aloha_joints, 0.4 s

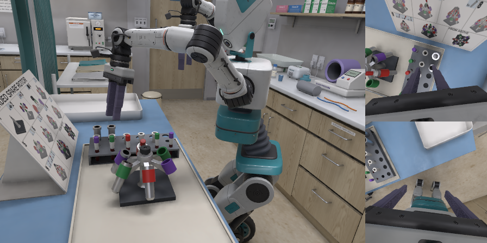R joints 146 1 -96 78 -34 98 -102, 299 57 281, 0 0 -100, 0 -100 0, 128. L joints -23 131 27 94 115 -85 76, 455 427 149, 8 19 -98, 82 -57 -5, 40. Torso joints 262. Base. Camera 13 1221 486, 22 -90 -37, -96 -26 6
[-0.398, 2.292, 0.466, 1.644, 2.012, -1.488, 1.335, 0.31, 2.548, 0.023, -1.671, 1.361, -0.600, 1.708, -1.785, 1.00, 0.262, 0.000, 0.000, 0.000]

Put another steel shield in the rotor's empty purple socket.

[-0.475, 2.248, 0.480, 1.687, 1.984, -1.368, 1.261, 0.31, 2.548, 0.024, -1.671, 1.361, -0.599, 1.708, -1.785, 1.00, 0.262, 0.000, 0.000, 0.000]
